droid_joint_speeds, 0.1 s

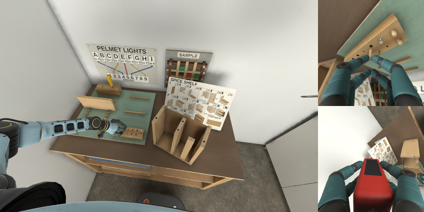R joints 142 105 -91 131 -85 101 67, 366 -400 628, 63 0 -78, -60 65 -48, 33, tips 19 -23 130, 19 26 130, -19 24 130, -19 -25 131. L joints 50 58 -98 79 106 -15 -135, 479 290 94, 39 -38 -84, 71 71 0, 4, tips 18 9 131, 19 -11 131, -19 -7 130, -19 6 130. Torso joints 923. Base. Head 8 52. Camera 128 10 816, 61 9 -79, 14 -99 0

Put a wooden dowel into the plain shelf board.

[0.00, 0.00, 0.00, 0.00, 0.00, 0.00, 0.00, 0.83, 0.000, 0.000, 0.000, 0.000, 0.000, 0.000, 0.000, 0.000, 0.000, 0.000, 0.000, 0.000, 0.78, 0.25, -0.49, 0.86, -1.57, -0.18, 1.91, 1.00, -0.001, -0.014, -0.007, 0.000, 0.000, 0.000, 0.000, 0.000, 0.000, 0.000, 0.000, 0.000, -0.001, 0.000, 0.000, 0.00, 0.00, 0.00]
